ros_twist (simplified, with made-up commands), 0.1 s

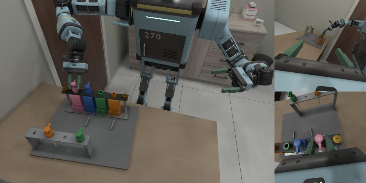R 504 -342 964, 64 15 -75, 22 -98 0, 31. L 331 323 1052, 38 -92 -7, -92 -39 8, 110. Base. Camera 1041 139 1560, -70 -20 -69, -30 95 3

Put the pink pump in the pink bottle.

right_twist: {linear: {x: -0.006, y: 0.008, z: -0.019}, angular: {x: 0.00, y: 0.00, z: 0.00}}
right_gripper: {position: 0.019}
left_twist: {linear: {x: 0.000, y: 0.000, z: 0.000}, angular: {x: 0.00, y: 0.00, z: 0.00}}
left_gripper: {position: 0.110}
cmd_vel: {linear: {x: 0.000, y: 0.000}, angular: {z: 0.00}}
